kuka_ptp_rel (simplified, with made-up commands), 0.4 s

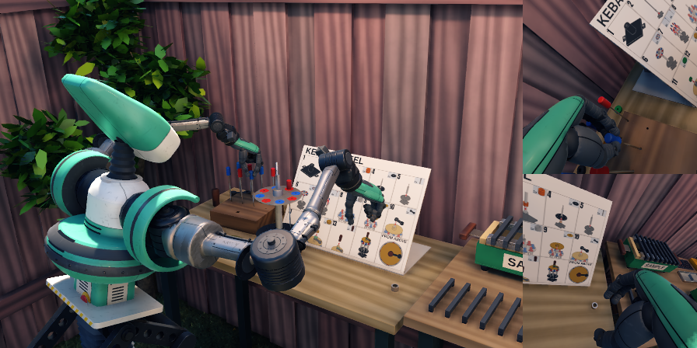R joints 111 84 -80 108 -103 75 -132, 541 -393 241, 5 16 -99, 94 -34 0, 45, tips 15 17 124, 24 76 125, 7 77 125, -10 40 66, -21 39 60. L joints 117 47 -101 83 91 -55 16, 666 194 183, 0 0 -100, -92 38 0, 7, tips 15 -36 124, 23 -56 126, 5 -60 126, -10 -40 66, -21 -39 60. Torso joints 168. Base. Camera -529 -1230 888, 61 70 -36, 74 -67 -5

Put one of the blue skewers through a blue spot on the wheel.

R: PTP_REL {A1 0.04, A2 0.07, A3 0.04, A4 0.04, A5 0.04, A6 0.02, A7 -0.03}
R: GRIP(44.5)
L: PTP_REL {A1 2.76, A2 -0.71, A3 1.69, A4 -1.31, A5 1.97, A6 -3.93, A7 -1.00}
L: GRIP(0.0)
